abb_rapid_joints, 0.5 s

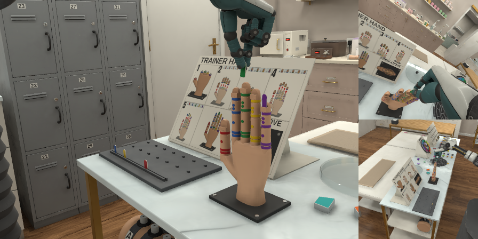R joints 22 64 68 69 -60 -10, 471 -664 284, 10 6 -99, 98 -19 9, 0, tips 16 40 125, 18 52 126, 7 45 62, -10 43 56, -22 42 51. Torso joints 453. Base. Camera 7 -1083 331, 58 78 -24, 80 -60 -5
MoveAbsJ [21.8,63.8,67.8,68.7,-60.0,-9.9], vmax, fine, tool0;
g_MoveTo 0.0;
Set_thumb [16.3,40.3,124.7];
Set_index [17.6,52.0,125.9];
Set_middle [6.7,45.4,62.3];
Set_ring [-10.4,42.7,56.1];
Set_little [-22.0,41.7,51.1];
Set_torso [452.9];
Set_base [0.0,0.0,0.0];

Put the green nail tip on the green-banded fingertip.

MoveAbsJ [22.6,62.1,66.3,66.8,-59.8,-10.7], vmax, fine, tool0;
Set_thumb [18.7,52.7,120.5];
Set_index [18.6,42.4,122.6];
Set_middle [6.7,45.5,62.2];
Set_ring [-9.8,42.1,55.9];
Set_little [-21.6,41.7,51.1];
